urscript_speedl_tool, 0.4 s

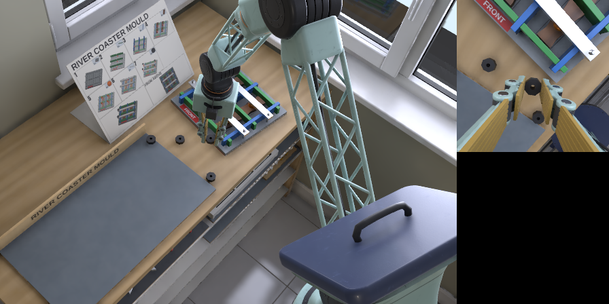R 71 1396 992, -1 100 1, 98 1 -20, 28. Camera 2289, 8 83 56, 100 -9 0

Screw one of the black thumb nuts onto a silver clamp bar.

speedl(in_tool([0.125, 0.148, -0.035, 0.00, 0.00, 1.19]), a=5)
rq_move(253)
